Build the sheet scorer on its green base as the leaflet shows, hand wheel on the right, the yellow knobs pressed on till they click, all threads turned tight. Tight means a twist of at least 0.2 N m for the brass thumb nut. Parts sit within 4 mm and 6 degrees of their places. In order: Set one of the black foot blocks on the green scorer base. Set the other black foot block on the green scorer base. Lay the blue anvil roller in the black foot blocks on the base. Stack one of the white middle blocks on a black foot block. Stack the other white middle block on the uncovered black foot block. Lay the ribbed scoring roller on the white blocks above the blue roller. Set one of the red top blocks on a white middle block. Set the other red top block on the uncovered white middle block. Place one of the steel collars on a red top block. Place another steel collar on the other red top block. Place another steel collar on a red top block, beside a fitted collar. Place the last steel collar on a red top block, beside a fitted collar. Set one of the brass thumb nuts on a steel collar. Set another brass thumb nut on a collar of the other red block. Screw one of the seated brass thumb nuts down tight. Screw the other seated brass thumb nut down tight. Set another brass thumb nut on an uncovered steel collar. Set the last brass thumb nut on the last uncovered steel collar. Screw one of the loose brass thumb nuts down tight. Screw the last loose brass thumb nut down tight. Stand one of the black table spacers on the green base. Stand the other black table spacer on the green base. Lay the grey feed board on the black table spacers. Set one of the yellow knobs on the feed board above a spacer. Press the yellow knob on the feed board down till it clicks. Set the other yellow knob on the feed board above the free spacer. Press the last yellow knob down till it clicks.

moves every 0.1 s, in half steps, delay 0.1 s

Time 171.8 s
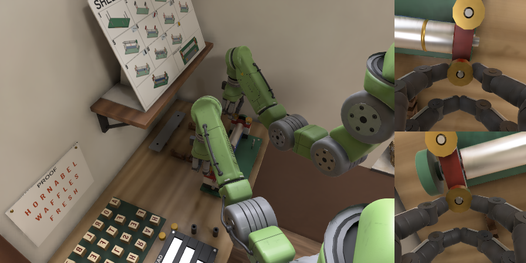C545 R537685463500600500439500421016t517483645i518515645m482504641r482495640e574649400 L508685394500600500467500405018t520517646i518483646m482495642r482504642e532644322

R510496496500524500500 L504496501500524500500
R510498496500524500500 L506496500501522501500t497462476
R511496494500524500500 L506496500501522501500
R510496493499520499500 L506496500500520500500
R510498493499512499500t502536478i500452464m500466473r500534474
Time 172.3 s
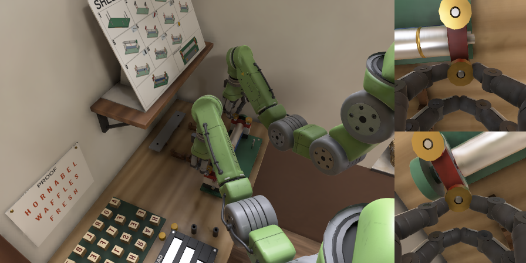C545 R537685464499600500424500435016t516483645i518515645m482504641r482495640e574650400 L508685394500600500449500414017t520517646i518483646m482495642r482504642e532643323

R508498491
hold
hold
R507496490500500500500t502521490i500470484m500479487r500521488 L503494497501500501500t499477489i501532483m500524485r500476485
R507494490500498500500t500502499i500496499m500497499r500503499 L503494497501498501500t500498499i500504499m500503499r500497499
Rt500499500i500501500m500501500r500499500 Lt500501500i500499500m500499500r500501500
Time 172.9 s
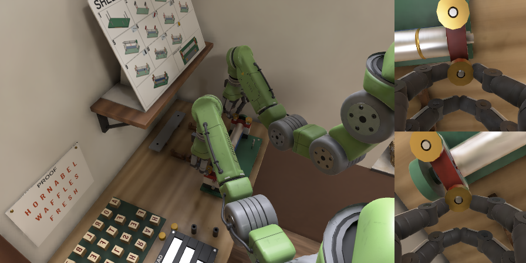C545 R538685464499600500423500436017t516483645i518516645m482505641r482495641e574650401 L508685394500600500448500414018t519517646i518483646m482495642r482505642e533642323

R508496491499500499500t500499500i500501500m500501500 Lt500501500m500499500r500501500
Rt501499499i500500499m500501499r500499499 Lt500501500i500498500m500499500r500501500
Rt500499500i500500499m500501500r500499500 Li500498500m500499500r500501500
Rt500498500i500500499m500502500r500498500 Lt499504500i500495500m500490502r500510502
Rt500498500 Lt499505499m500488502r500513502
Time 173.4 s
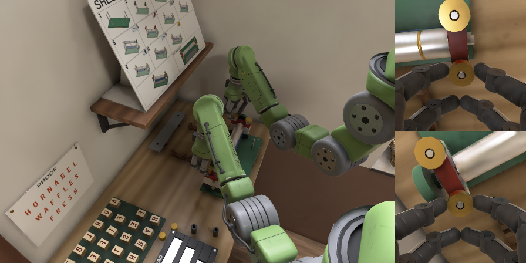C545 R539685463500600500424500435024t516480645i518520646m482508641r482492641e574649400 L509685394500600500448500414025t520521647i518480646m482492643r482508643e533642323

R499498499t500499500m500501500 L499498499t499504500i500497500m500487503r500513503
Rt500501500 L496498499t500501500r500509502
Rt500502500 Lt500499500m500495501
R500496497 Lm500497501r500503501
Lt500499500
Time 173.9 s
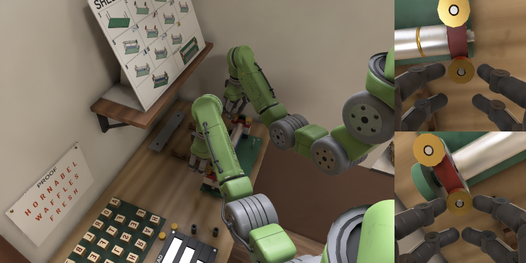C545 R538685464500600500424500435024t516480645i518520645m482509641r482491641e574649401 L508685395500600500448500414032t519524646i518477646m482478646r482522646e532642324

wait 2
R498498496500490500500t500502499 L500486497
R498500493501476499500 L500472497
R498500493503472500500 L500476497
R497498492500472500500
R496498493500470500500
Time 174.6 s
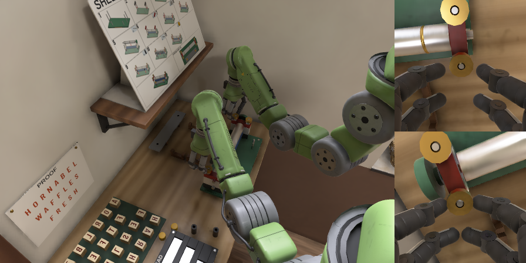C545 R538685463500600500433500425024t516480645i518520645m482509641r482491641e574649400 L508681395500600500448500414031t519524646i518477646m482477646r482523647e532640324

R497498494500472500500i500499500
R500498494500482500500
L501498496
hold
Rt503497501i500503501m500508505r500492505
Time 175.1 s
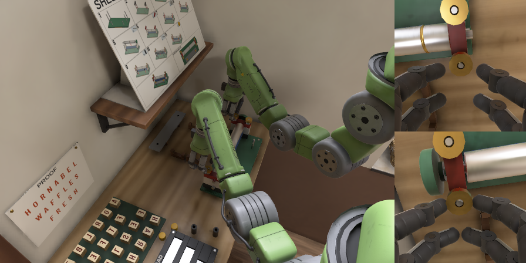C545 R537685462500600500449500414024t516480645i518520645m482509641r482491641e574648399 L508681395500600500448500414031t519524646i518477646m482477646r482523647e532640324

Rt503496502m500505505r500494505
hold
Rm500499502r500501502
Rm500497501r500503501
Rt500506498i500493498m500493497r500507497
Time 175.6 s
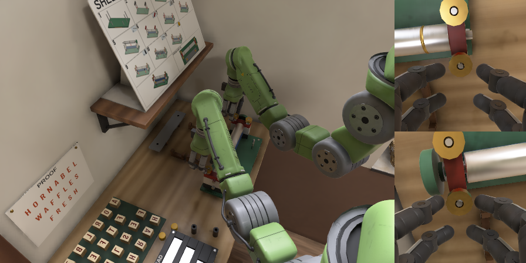C545 R537685462500600500449500414030t519476647i518523646m482514647r482485646e574648399 L508681395500600500448500414031t519524646i518477646m482477646r482523647e532640324

Rt500523491i500470487m500472484r500528485
Rt500504500i500497501m500499500r500501500
Rt500505499i500492498m500495499r500504499
Rt500520492i500472487m500476487r500523487
Rt500533480i500454469m500459467r500540468
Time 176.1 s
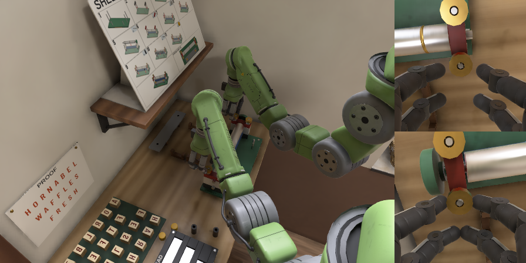C545 R537685462500600500449500414023t519480646i518519646m482506645r482493644e574648399 L508681395500600500448500414031t519524646i518477646m482477646r482523647e532640324

Rt500536477i500452464m500458462r500542463
Rt500537477i500451464m500457462r500543463
Rr500542464
Rt500535479i500452465m500458463
hold
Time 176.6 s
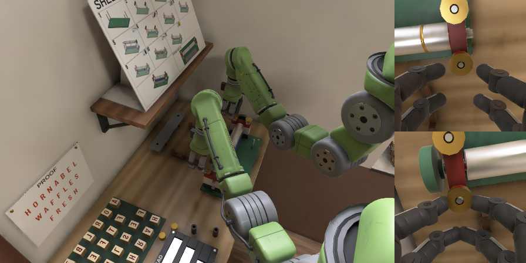C545 R536685463500600500449500414017t518483645i518516645m482504643r482495643e574648399 L508681395500600500448500414031t519524646i518477646m482477646r482523647e532640324

hold
R507496496500510500500
R508496497500520500500
R508496497500526500500
R508496497500528500500
R510496496500528500500
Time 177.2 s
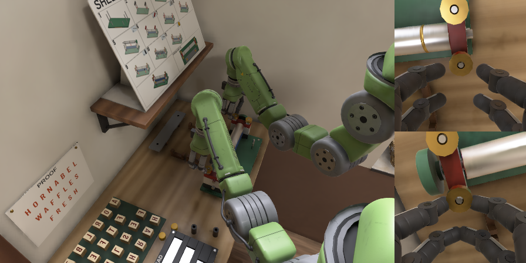C545 R537685463500600500439500421016t518483645i518516645m482504643r482495643e574649400 L508681395500600500448500414031t519524646i518477646m482477646r482523647e532640324

R510496496500526500500
R508496494499518499500
hold
Re505464489
Re507462487
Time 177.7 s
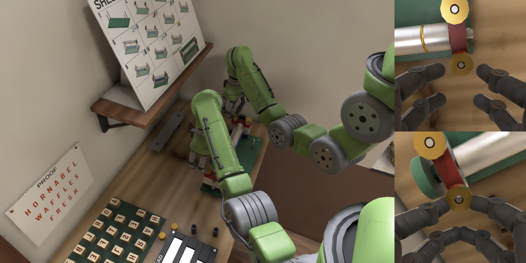C545 R537685464500600500427500432016t517484645i518516644m482504643r482495643e574649401 L508681395500600500448500414031t519524646i518477646m482477646r482523647e532640324

hold
Ri499454466
Ri499454466 L504496493
Ri499454466 L505494491
Ri498454466
Ri498454466
Ri498453466
Ri498453466
Rt502528484i498460474m500464472r500536473
R507496490501500499500t501512495i499483493m500484492r500516492
R507494490501496499500t500499500i500500501m500500501r500500501
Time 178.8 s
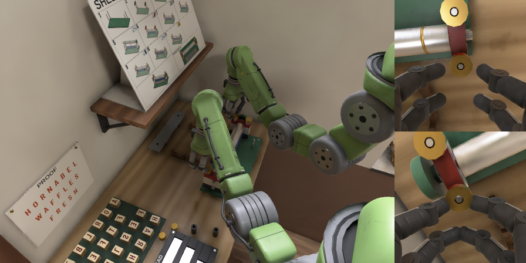C545 R537685464500600500427500432016t517484645i518516645m482504643r482495643e574649401 L508681395500600500448500414031t519524646i518477646m482477646r482523647e532640323

Rt500499500i500501500m500501500r500499500
R505496491t500499499i500501499m500501499r500499499
Rt500499499i500501499m500501499r500499499
Rt501497500i500503500m500505500r500495500
Rt501494501i500505501m500513502r500488502 L500500497
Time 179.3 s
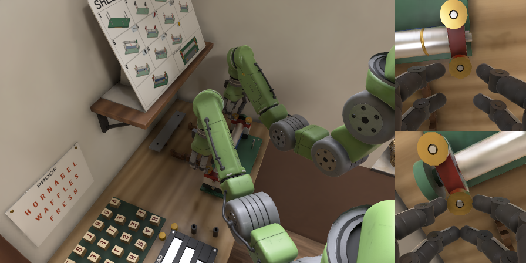C545 R538685463500600501428500431024t516480645i518520645m482507644r482492644e574649400 L509680394500600500448500414031t519524646i518477646m482477646r482523647e532640324

Rt502494501i500506501m500515502r500487502
R500498497500498500500t501497501i500503501r500489502
R500498494500486500500t501501501i500500501m500507501
R500500492500474500500
R500498492500466500500
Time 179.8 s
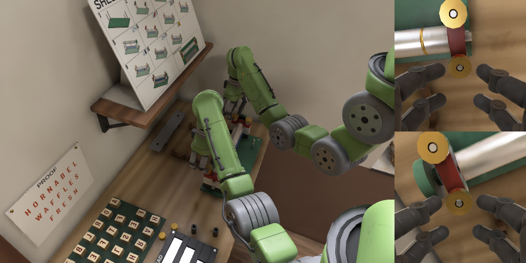C545 R538685463500600500431500428034t518474646i518525646m482521646r482478646e574649400 L508681394500600500448500414031t519524646i518477646m482477646r482523647e532640324

R498498493500466500500t500501500m500501500r500499500
R498498493500478500500m500501500
hold
hold
R501498499t500502500i500497500m500498500r500501501
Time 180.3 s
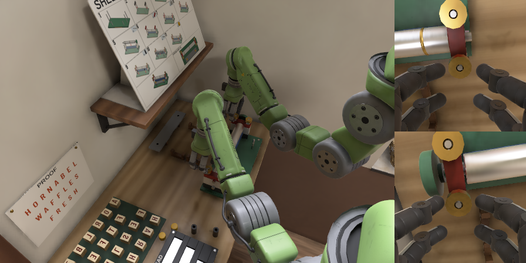C545 R537685462500600500449500414031t518476647i518524647m482523647r482477646e574648399 L508681394500600500448500414031t519524646i518477646m482477646r482523647e532640324

Rt500508500i500492500m500492500r500507501
Rt500512500i500488500m500488500r500511500
Rt500508497i500488496m500488496r500512496
Rt500521489i500469483m500472484r500529484
Rt500533479i500453466m500460470r500540470
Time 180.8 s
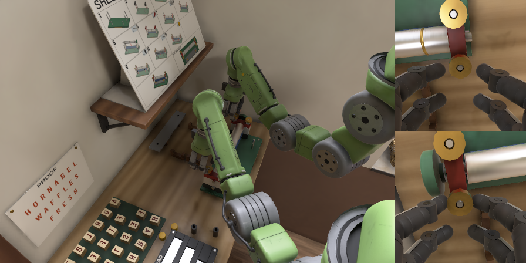C545 R538685462500600500449500414022t518481648i518519648m482514646r482486646e574648399 L508681394500600500448500414031t519524646i518477646m482477646r482523647e532640324

Rt500537476i500450461m500463470r500537470
Rt500539476i500449462m500465473r500536473
hold
Rm500466474
R498496496500502500500t501537477r500535473 L500498497
R500496497500508500500
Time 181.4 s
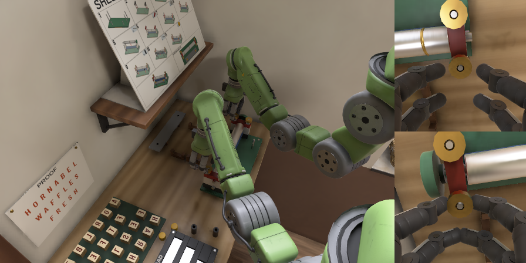C545 R538685462500600500449500414019t518482645i518517646m482505640r482495641e574649399 L508681394500600500448500414031t519524646i518477646m482477646r482523647e532640324

R500496500500516500500
R500494500500518500500
R499494501501518501500
R497496503501520501500
R497494503500520500500
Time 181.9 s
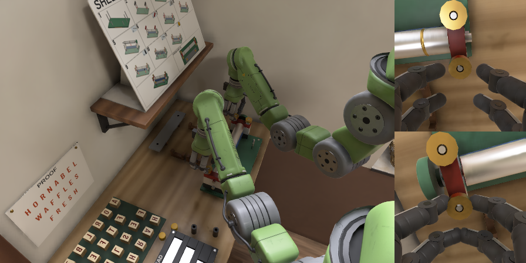C545 R538685462500600500439500421017t520483645i518516646m482505640r482496641e574649399 L509681394500600500448500414031t519524646i518477646m482477646r482523647e532640324

R497494503
hold
hold
Rt499522490i500468483m500478487r500522487
R494492503501498501500t500502499i500496499m500497499r500503499
Rt500499500i500501500m500501500r500499500
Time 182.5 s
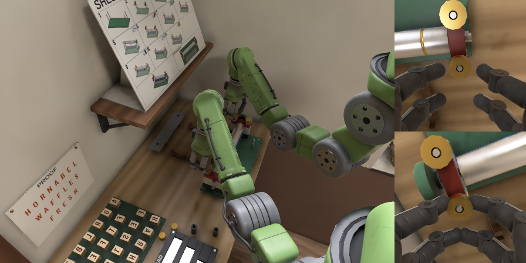C545 R539685462500600499433500426017t519483645i518517646m482505640r482495641e574649400 L509681394500600500448500414031t519524646i518477646m482477646r482523647e532640324

Rt500499500i500501500
R497496500501500499500t500499499i500500499m500501499r500499499
Rt500499499i500501499m500501499r500499499
Rt500498499i500502499m500502500r500498500
R503496494500498500500
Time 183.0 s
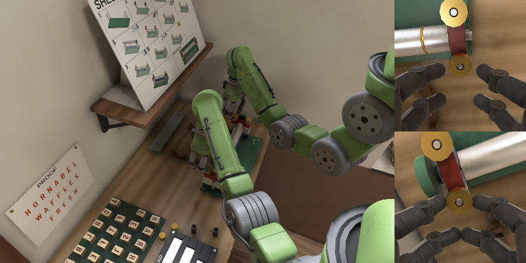C545 R538685463500600500434500425024t519479645i518520646m482507641r482493641e574649400 L508681394500600500448500414031t519524646i518477646m482477646r482523647e532640324

R500498494500490500500i500501500
R498500496500480500500t500500501i500502501m500506502r500494502
R498500496500476500500m500510504r500490504
R500498494500478500500t499500501m500510504r500489504
R500498494500486500500t499499501i500501500m500509503r500491503
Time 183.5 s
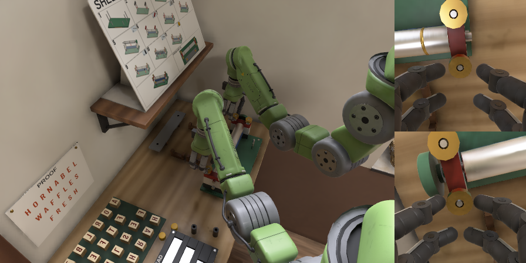C545 R537685463500600500444500417028t519478646i518522646m482513643r482487643e574648400 L508681394500600500448500414031t519524646i518477646m482477646r482523647e532640324

Rm500506502r500494502
Rr500496501
Rt500502500i500497500m500500501r500501501
Rt500508500i500492500m500493501r500508500
Rt500507500i500494500m500495500r500505500
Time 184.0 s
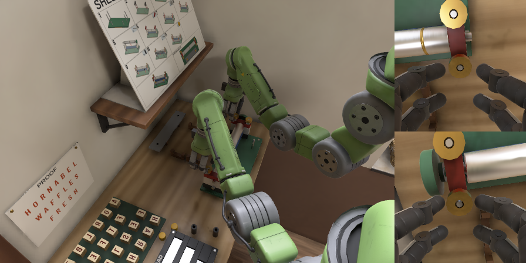C545 R537685462500600500449500414029t518477646i518523646m482522646r482478646e574648399 L508681394500600500448500414031t519524646i518477646m482477646r482523647e532640324

Rt500510497i500486495m500486495r500514495
Rt500523488i500466481m500469482r500531482
Rt500535477i500451464m500456467r500544466
R501496496t500536476i500451463r500536471
Rt500538476i500450462m500464473r500536472
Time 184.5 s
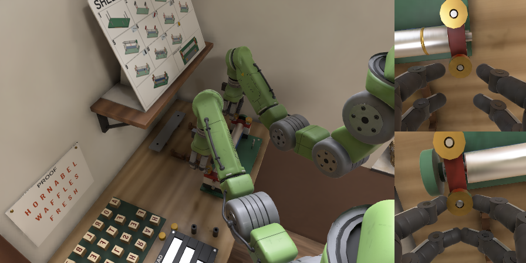C545 R537685463500600500449500414020t518482646i518518646m482505640r482495640e574648399 L508681394500600500448500414031t519524646i518477646m482477646r482523647e532640324

Rt501537477i500450463m500465474r500535474
hold
R503494494500502500500r500535473
R503494494500508500500
R504494496500516500500
R504494496500520500500
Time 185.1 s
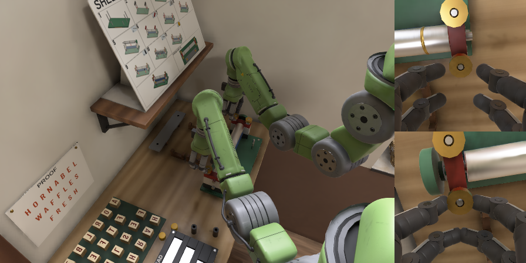C545 R537685463500600500447500415018t519483645i518518645m482505640r482495641e574648399 L508681395500600500448500414031t519524646i518477646m482477646r482523647e532640323

R506494494500520500500
R506496494500520500500
R506496494501518499500
R507494493501512499500
Re503466494
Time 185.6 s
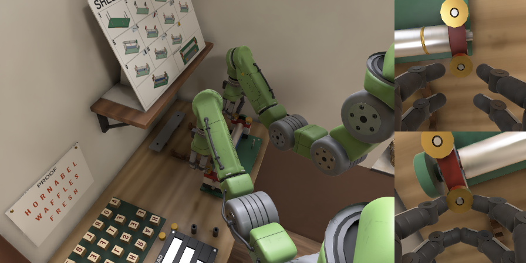C545 R537685464500600500434500425017t518483645i518516645m482505640r482495641e574649400 L508681395500600500448500414031t519524646i518477646m482477646r482523647e532640323

hold
R505496491499502499500
hold
hold
R505494491500500500500t501529485i500460476m500472481r500529481
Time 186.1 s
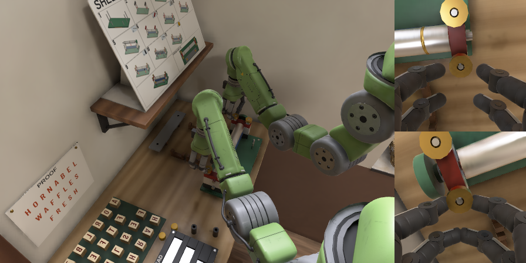C545 R537685464500600500433500426017t518483645i518516645m482505640r482495641e574649400 L508681395500600500448500414031t519524646i518477646m482477646r482523647e532640323

R505492489500496500500t500510496i500485494m500489495r500511495
Rt500499500i500500501m500500501r500500501
R505494491t500499500i500501500m500501500r500499500
Rt501500499i500501499m500501499r500499499
Rt500500499i500501499m500501499r500499499
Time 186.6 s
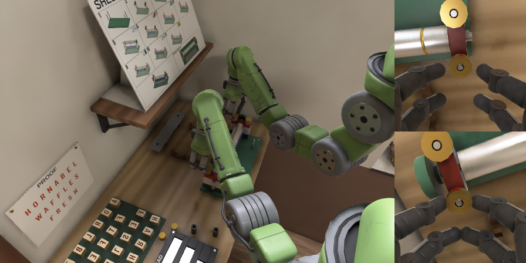C545 R538685463500600500434500425023t517480646i518519646m482507642r482493642e574649400 L508681394500600500448500414031t519524646i518477646m482477646r482523647e532640323

Rt500498499i500502499m500502499r500498499
Rm500502500
R498494496 L500496497
R497476486m500505502r500495502 L500484497
R494458472t501500501i500501501m500509503r500491503 L501472496
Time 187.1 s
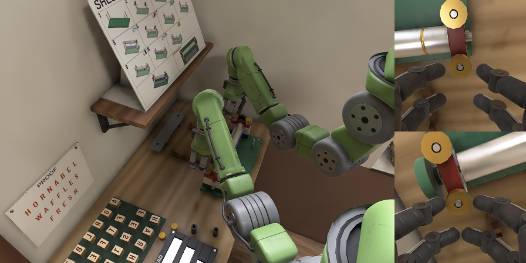C545 R538684462500600500434500425028t518477645i518521645m482509641r482491641e574649400 L508680394500600500448500414031t519524646i518477646m482477646r482523647e532640324

R480464442503500500500t501501501 L501468496
R468484414t501500501i500501501m500508503r500492503 L501474496
R464502402m500507502r500493502 L501484496
R462512406t500499500i500501500m500506502r500494502
R467514422497500500500
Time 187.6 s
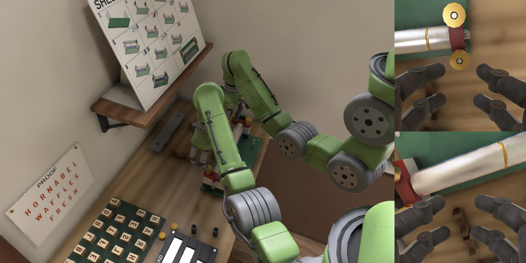C545 R531679443500600502434502425029t519477646i518523646m482520645r482480645e575645388 L508674394500600500448500414031t519524646i518477646m482477646r482523647e532636324

R475510443
R487504468497500500500
hold
hold
hold
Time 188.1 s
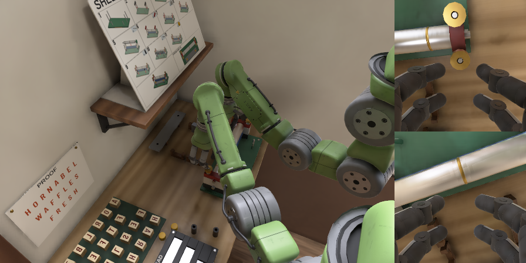C545 R527681433500600500434501425030t519477646i518523646m482523646r482477646e576646381 L508674394500600500448500414031t519524646i518477646m482477646r482523647e532636324

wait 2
L499500499
R501498496
hold
R503498497
hold
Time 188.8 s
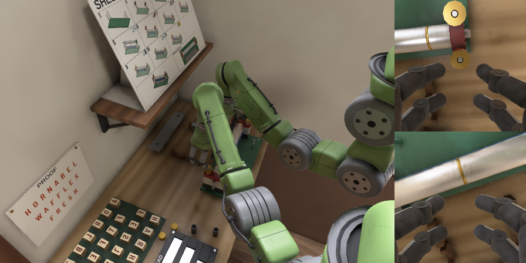C545 R527681433500600500434500425030t519477646i518523646m482523646r482477646e576646381 L508675394500600500448500414031t519524646i518477646m482477646r482523647e532636325

hold
B500497501
B501489505
B503477510
B504466515
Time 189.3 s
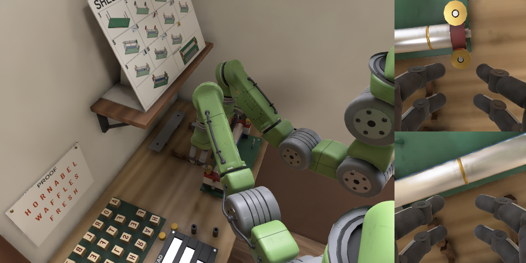C545 R527681434500600501435501424030t519477646i518523646m482523646r482477646e577646382 L508674395500600500449500414031t519524646i518477646m482477646r482523647e532636326

B505457518
B506450520
B507448521
B506449522
B506453520
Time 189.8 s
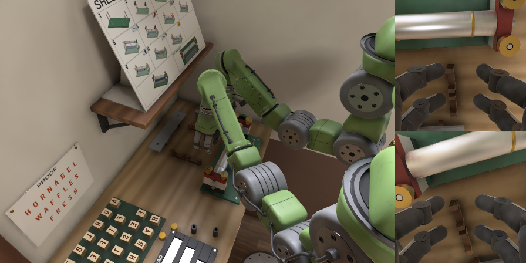C545 R527681452500600500440500420030t519477646i518523646m482523646r482477646e580646404 L511675412500600500455500411031t519524646i518477646m482477646r482523647e540636344

R498496490 B505459517
B504469514
L500498494 B502480509
B501491504
hold
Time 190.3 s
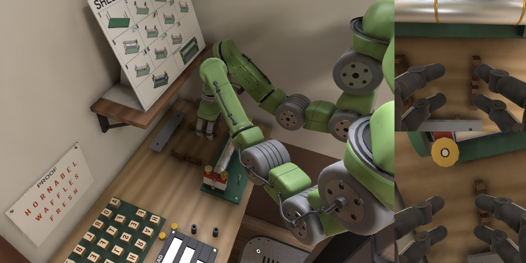C545 R526682467500600500445500417030t519477646i518523646m482523646r482477646e582646421 L512675427500600500460500408031t519524646i518477646m482477646r482523647e545636359

hold
hold
hold
hold
hold
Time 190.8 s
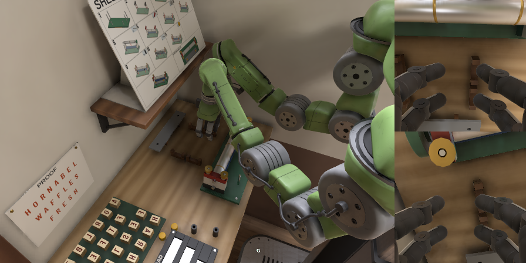C545 R525681466500600500445501417030t519477646i518523646m482523646r482477646e582646422 L512675425500600500461500408031t519524646i518477646m482477646r482523647e545636360

hold
hold
hold
L486498465507500501500
R500498492501498501500 L473498433511500503500
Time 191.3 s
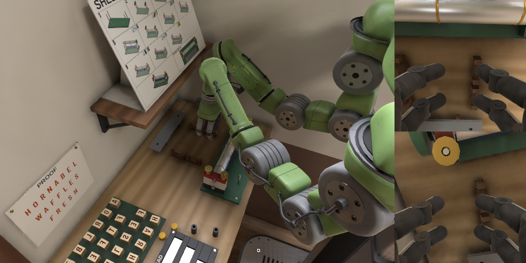C545 R526681467500600500445500417030t519477646i518523646m482523646r482477646e582646422 L512675426500600500460500408031t519524646i518477646m482477646r482523647e545636360

R493498458502484507500 L465500415514500502500
R485498423505468513500 L462500406517500502500
R482494403505462515500 L461500402518500504500
R482490394502460516500 L460500403517500505500
R482488394499460516500 L460500406516500504500
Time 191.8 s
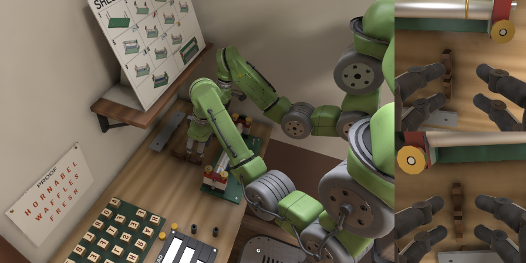C545 R523681453492600502462499407030t519477646i518523646m482523646r482477646e587651414 L503675404496599515460512409031t519524646i518477646m482477646r482523647e548646340

R482486394498460514500 L458500408516500504500
R485484394498460514500 L458502408516500504500
R488486394498460514500 L460502406516500504500
R489486393498458514500 L462500406516500504500
R492488393496458513500 L464502410514500502500
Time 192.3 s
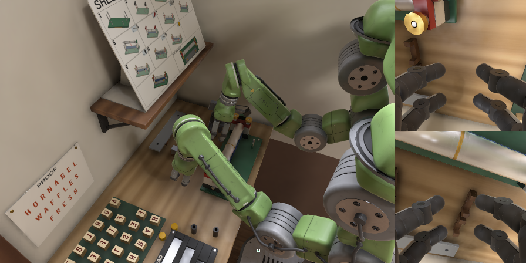C545 R518677424478598496500496400030t519477646i518523646m482523646r482477646e595656406 L492675379492595531459526412031t519524646i518477646m482477646r482523647e552654322

R495490393496458513500 L469502426513498501500
R497494393498458514500 L476500444511500503500
R499500394498458514500 L488500469
R502506394496458513500 L497498492
R503514395496458513500
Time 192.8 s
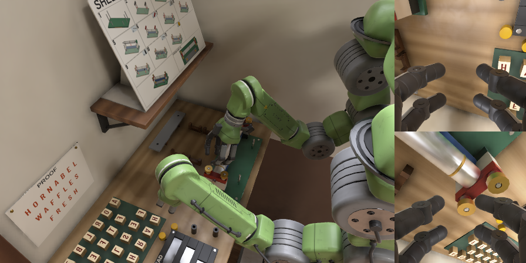C545 R517675394470594484539497408030t519477646i518523646m482523646r482477646e599661403 L485675361490590542458535416031t519524646i518477646m482477646r482523647e554657315

R505520397496458513500
R506528398495460511500
R506538401493462510500
R502548405493464510500
R498556415492468509500
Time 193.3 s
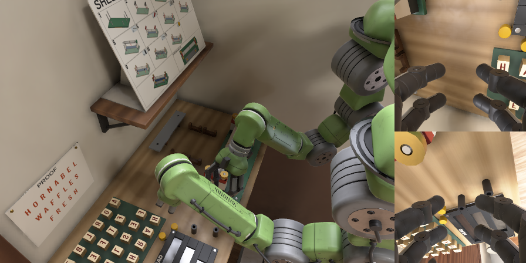C545 R519682365469590469571500430030t518477646i518523646m482523646r482477646e601667401 L485675362490590542458534416031t519524646i518477646m482477646r482523647e554657316

R493560435492476506500
R490554455493484504500
R494532475496492502500
R498510493
hold
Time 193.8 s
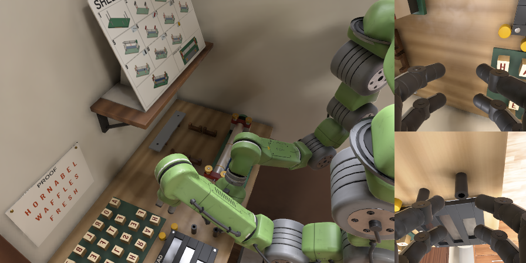C545 R518695349473587459584500445030t518477646i518523646m482523646r482477646e601671401 L485675362490590541458534416031t519524646i518477646m482477646r482523647e554657316

hold
hold
hold
R501500501 L501500501
R502502504 L503500503
hold
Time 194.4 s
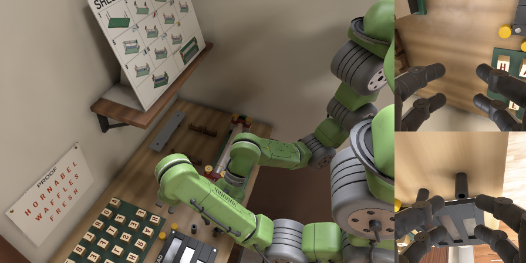C545 R518696349473587459584500445030t518477646i518523646m482523646r482477646e601671401 L485675362490590542458534416031t519524646i518477646m482477646r482523647e554657316

hold
hold
R501508493
R500518486
R498522484
R495522487499500501500
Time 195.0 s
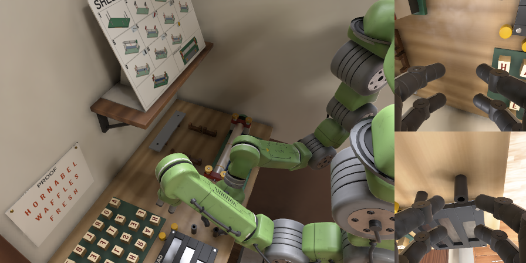C545 R518698348473587459584500445030t518477646i518523646m482523646r482477646e601671401 L485675362490590542458534416031t519524646i518477646m482477646r482523647e554657316

R494520489
R496518490t500502500i500498500m500498500r500502500
R497512494t500507500i500492500m500493500r500507500
R500506497t500511500i500489500m500489500r500511500
R501502499t500501500i500498500m500498500r500502500
